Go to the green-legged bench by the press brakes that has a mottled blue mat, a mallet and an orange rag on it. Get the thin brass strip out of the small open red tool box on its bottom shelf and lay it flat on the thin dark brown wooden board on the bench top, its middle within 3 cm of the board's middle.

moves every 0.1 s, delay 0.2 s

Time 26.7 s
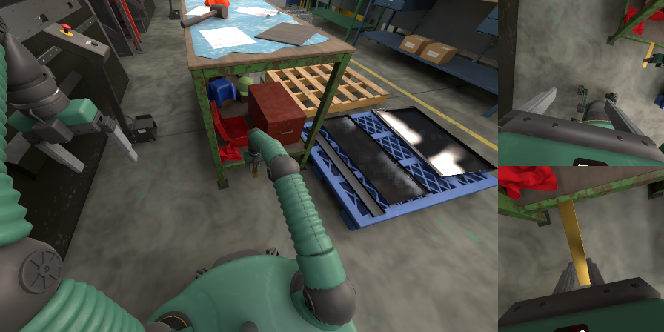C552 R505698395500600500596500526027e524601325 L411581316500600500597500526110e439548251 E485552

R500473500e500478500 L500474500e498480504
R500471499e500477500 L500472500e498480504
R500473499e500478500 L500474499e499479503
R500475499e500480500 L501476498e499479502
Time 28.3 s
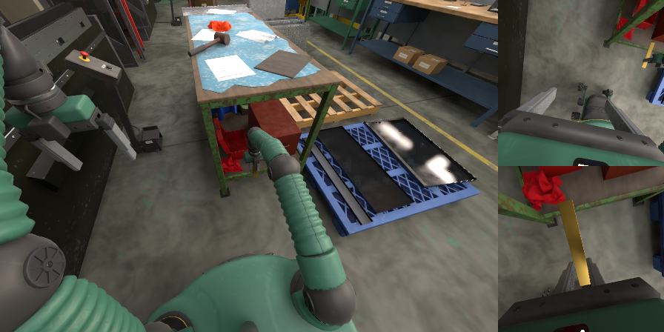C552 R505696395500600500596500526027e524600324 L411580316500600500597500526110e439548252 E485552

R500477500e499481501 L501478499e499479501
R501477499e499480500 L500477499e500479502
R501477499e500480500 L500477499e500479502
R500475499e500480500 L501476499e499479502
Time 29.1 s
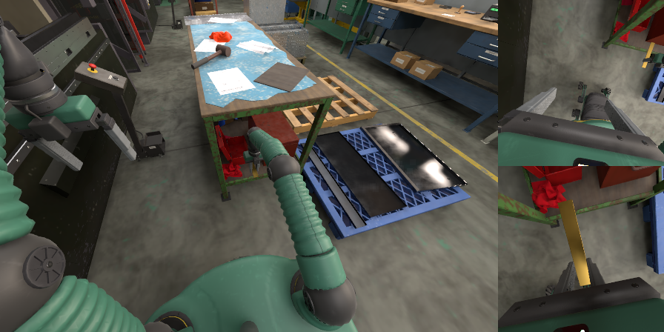C552 R505697395500600500596500526027e524600324 L411580316500600500597500526110e439548252 E485552

R501476499e500480501 L501477499e500479502
R501476499e500480500 L501477499e499479502
R500477499e500481501 L501477499e499479501
R500477499e500481501 L500477498e499479501
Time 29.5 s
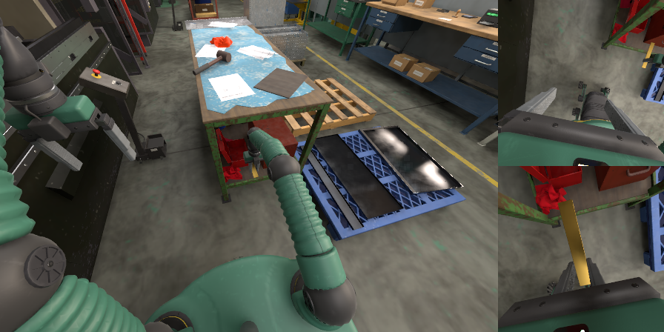C552 R505697395500600500596500526027e524600324 L411580316500600500597500526110e439548252 E485552

R501477499e500481501 L500478498e500479501
R501477499e500481500 L500478499e500480502
R500477499e499481500 L501477499e499480503
R500477499e499481501 L501477499e499480502
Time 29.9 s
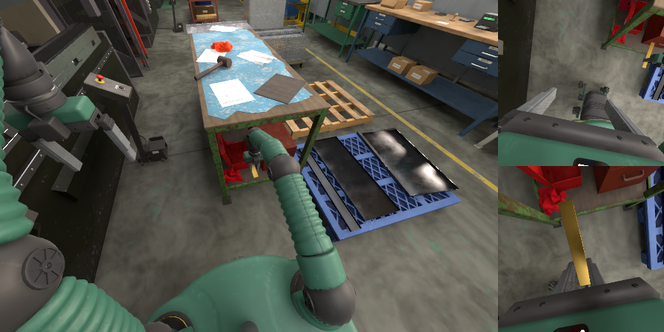C552 R505697395500600500596500526027e525600324 L411580315500600500597500526110e439548252 E485552

R500477499e500481501 L500478499e499479502
R500476499e500481501 L500477499e499479502
R501476499e500481501 L501477498e499479502
R501478499e500481501 L501478498e500480501
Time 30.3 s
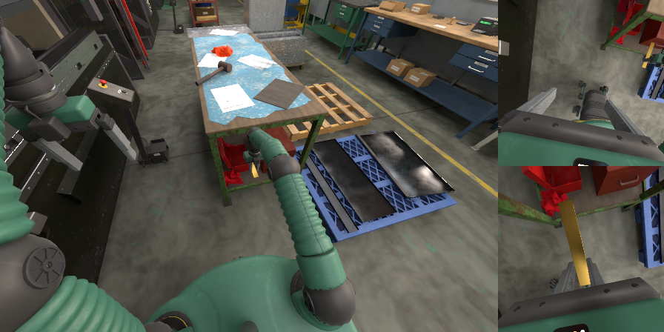C552 R505697395500600500596500526027e524600324 L411580316500600500597500526110e439548252 E485552

R501480499e500483501 L500480499e500479500
R500483499e499485502 L500484499e501478499
R500487499e500489501 L500488499e501484499
R500491499e500494501 L501491499e500491501
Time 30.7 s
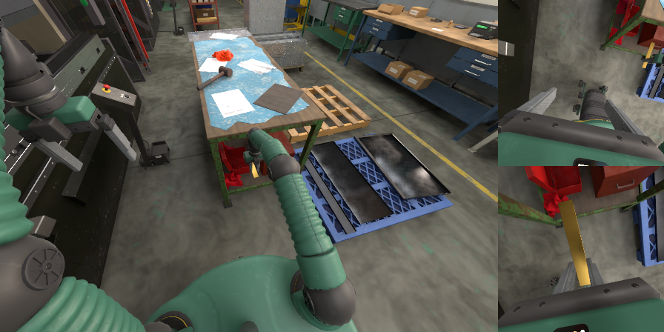C552 R505697395500600500596500526027e524600325 L411580316500600500597500526110e439548252 E485552

R501494499 L501493499
L501496499
hold
hold
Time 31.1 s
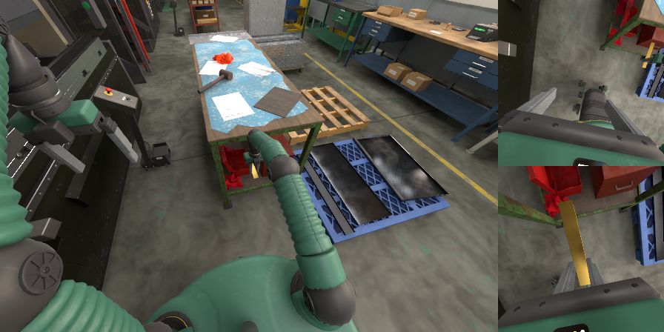C552 R505699395500600500596500526027e524601325 L411582316500600500597500526110e439548251 E485552

hold
R500492499
R500484498
R500472497
R501462497
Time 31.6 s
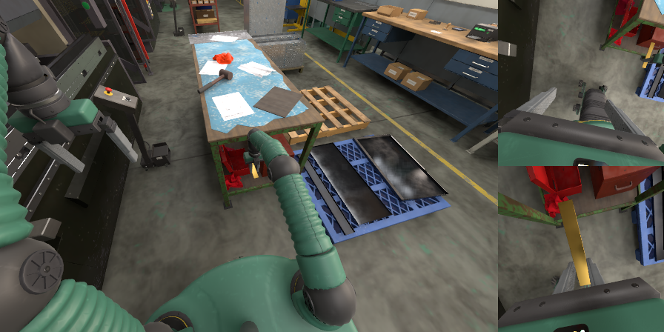C552 R505698395500600500596500526027e524600324 L411581316500600500597500526110e439548251 E485552

R501452497
R501445497
R501442496
R501443496
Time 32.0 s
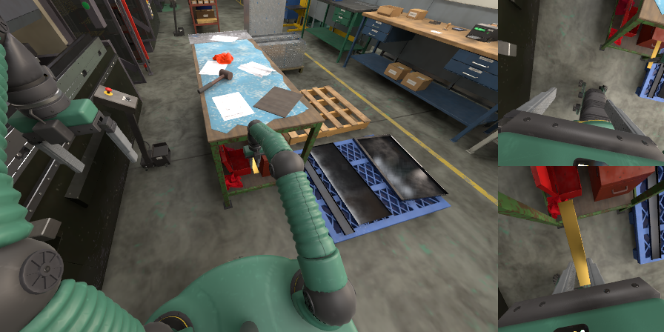C552 R505683395500600500596500526027e525592322 L411581316500600500597500526110e439548251 E485552

R501449496
R501457497
R501469498
R501480498
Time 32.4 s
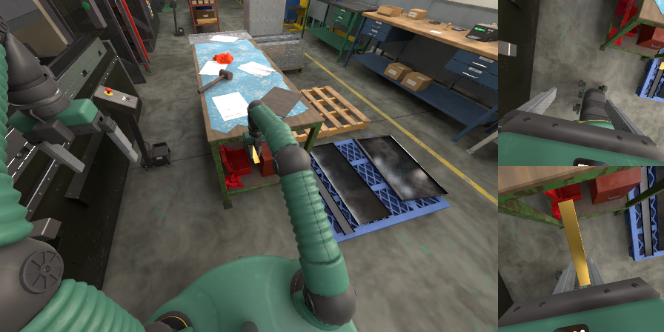C552 R506660394500600500596500526027e526584318 L411581316500600500597500526110e439548251 E485552

R500490498
hold
hold
hold
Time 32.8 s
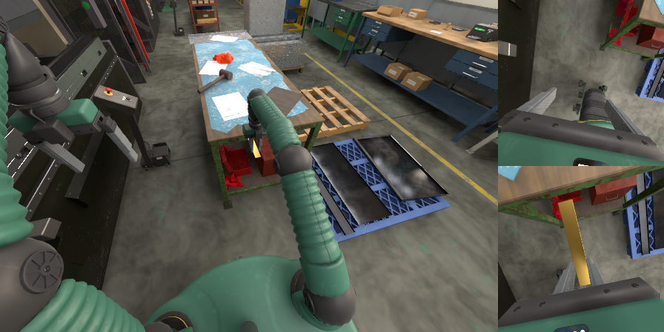C552 R506651393500600500596500526027e526583318 L411581316500600500597500526110e439548251 E485552

R501498499
hold
B503498500
B509493500
B516488500
B522484500
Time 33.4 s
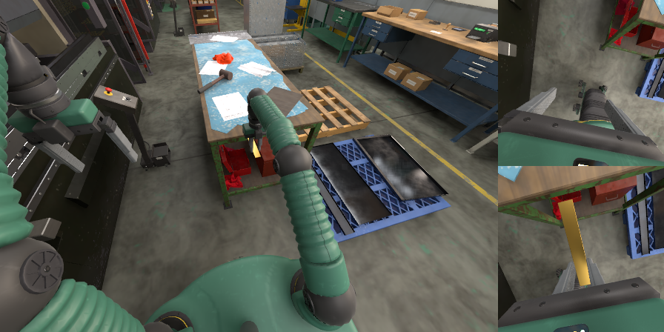C552 R506651394500600500596500526027e527583318 L411581316500600500597500526110e440548252 E485552

B528479500
B533475501
B538472501
B543469500
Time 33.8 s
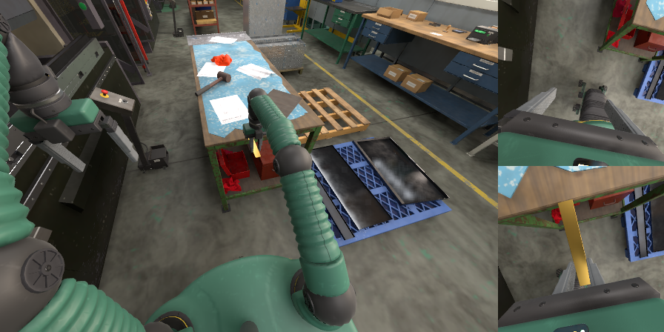C552 R506651394500600500596500526027e528583319 L412582316500600500597500526110e441548252 E485552

B547465500
B550463500
B553461500
B555459501
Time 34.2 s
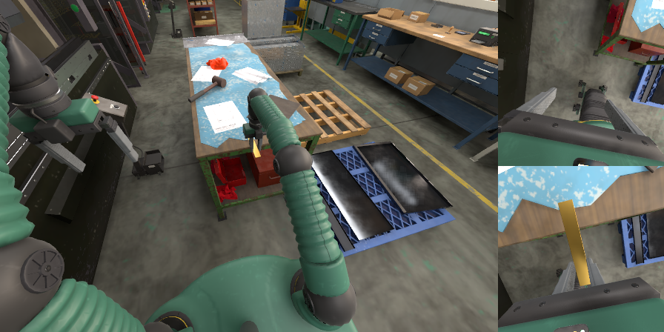C552 R506651394500600500596500526027e527583319 L412581316500600500597500526110e440548252 E485552

B556458501
B557459500
B556459500
B555459500
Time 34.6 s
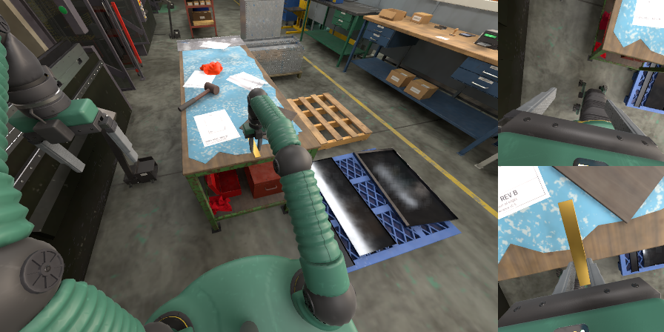C552 R506651394500600500596500526027e527583318 L412581316500600500597500526110e440548251 E485552

B553461501
B550463501
B546465500
B543468500
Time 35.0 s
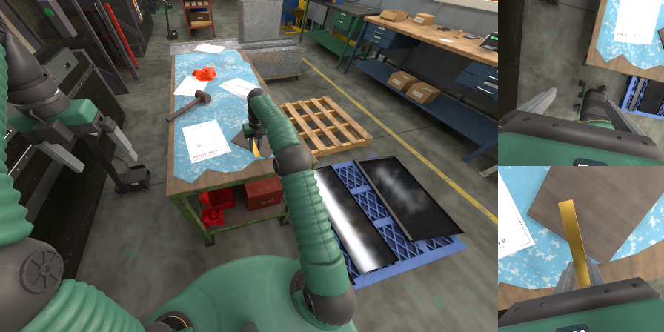C552 R506651393500600500596500526027e526583317 L411581316500600500597500526110e439548250 E485552

B539472500
B533476500
B527480500
B522484500
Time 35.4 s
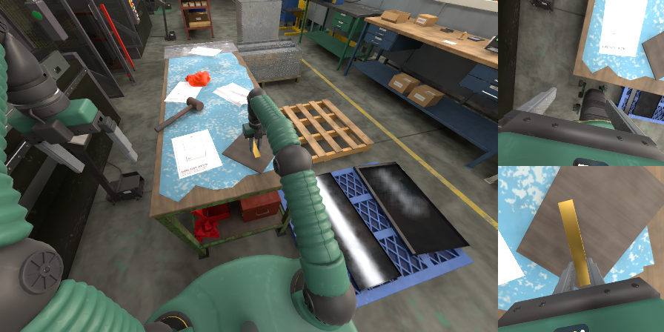C552 R505651393500600500596500526027e526583317 L411581315500600500597500526110e439547250 E485552

B516488500
B509493500
hold
hold
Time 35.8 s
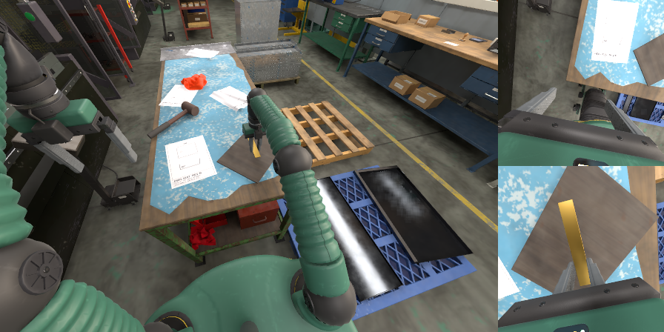C552 R505651393500600500596500526027e525583317 L411581315500600500597500526110e439547250 E485552

R500502496
R502509497
R504515498
R504518498
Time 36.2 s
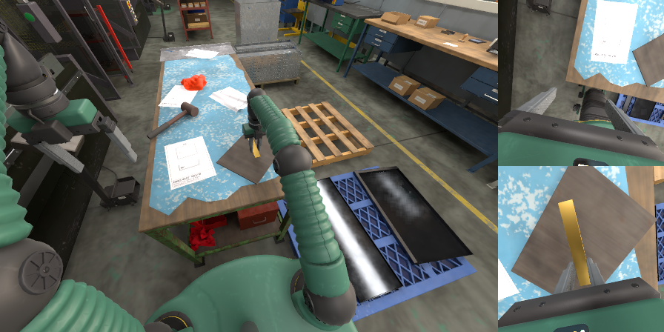C552 R506652393500600500596500526027e526583318 L411581315500600500597500526110e439548251 E485552

R503517497
R502513497
R501508498
R500504499
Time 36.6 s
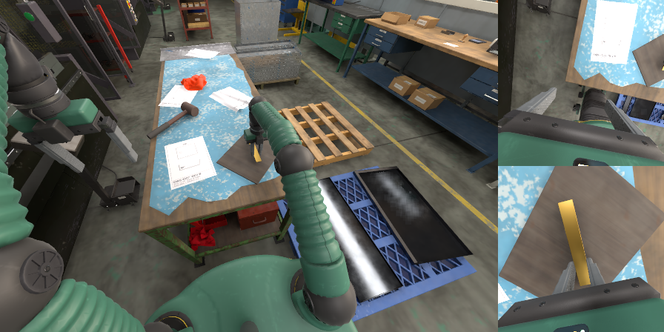C552 R507659393500600500596500526027e527582317 L411581316500600500597500526110e439548251 E485552

hold
hold
hold
R500499499500500500528
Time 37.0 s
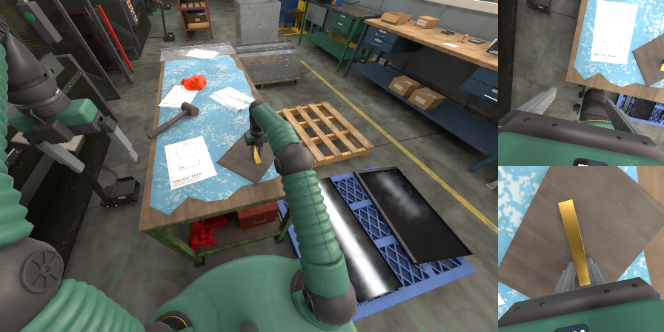C552 R507662393500600500596500526027e527582318 L411581316500600500597500526110e439548251 E485552

R500498499
R500498499
R500496498
R500490498
R501482497
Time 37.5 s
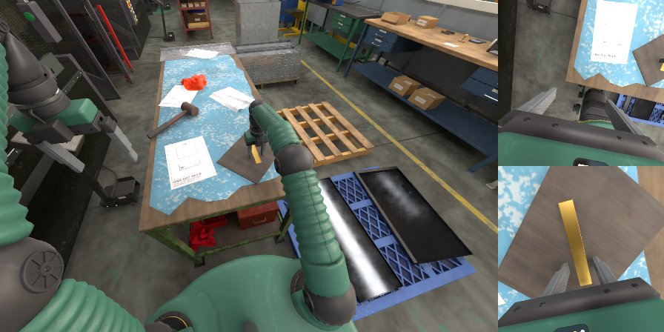C552 R507661393500600500596500526055e527582317 L411581316500600500597500526110e439548251 E485552

R503471492
R505462484
R507459474
R509460465
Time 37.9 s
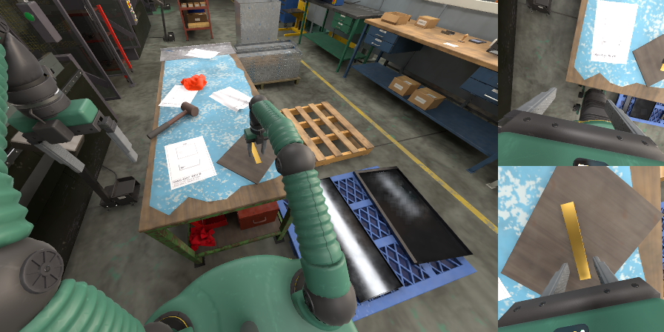C552 R508655391500600500596500526055e527579315 L411581316500600500597500526110e439548251 E485552

R510463462
R509466464
R507475472
R505483482
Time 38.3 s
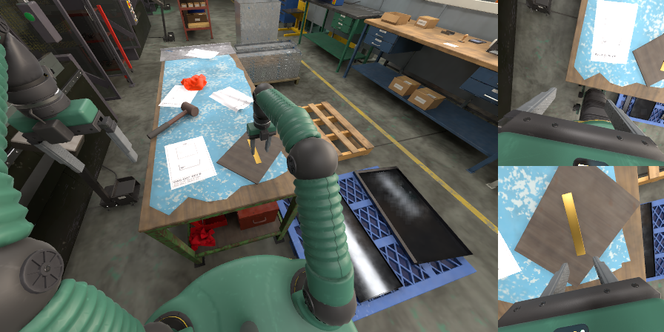C552 R511639379500600501596500526055e531563303 L411581316500600500597500526110e439548251 E485552

R503492491
hold
hold
hold
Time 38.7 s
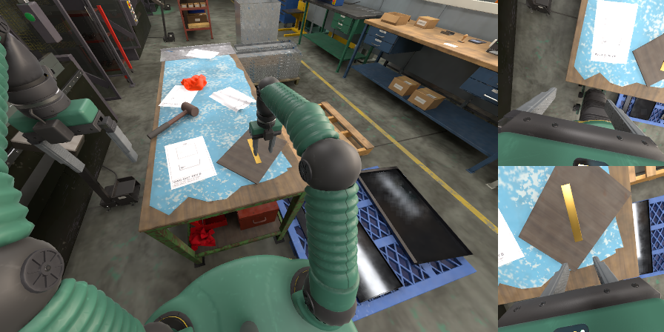C552 R513631371500600501596500526055e533557295 L411581316500600500597500526110e439548251 E485552

hold
hold
hold
hold
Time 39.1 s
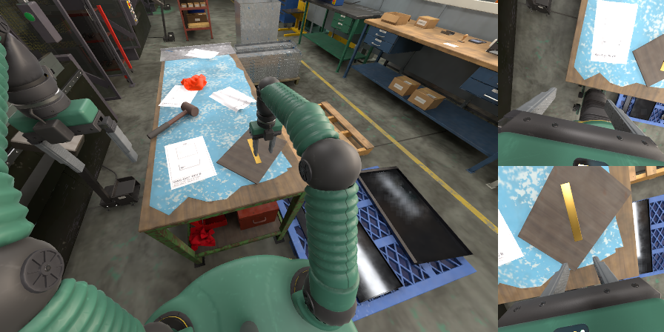C552 R513631371500600500596500526055e533557295 L411581316500600500597500526110e439548251 E485552

hold
hold
hold
hold
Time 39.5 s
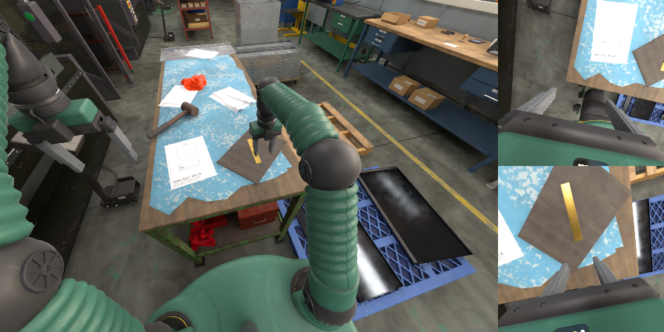C552 R513631371500600500596500526055e533557295 L411581316500600500597500526110e439548251 E485552

hold
hold
hold
hold
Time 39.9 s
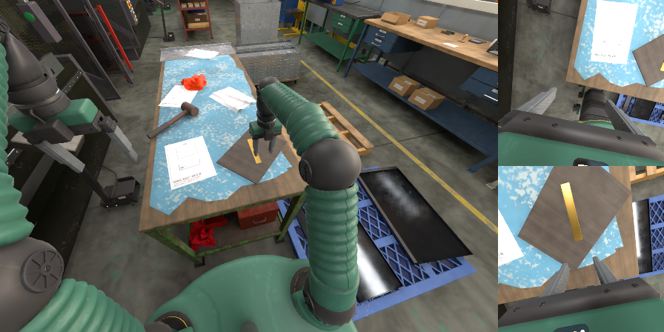C552 R513631371500600500596500526055e533557295 L411581316500600500597500526110e439548251 E485552

done
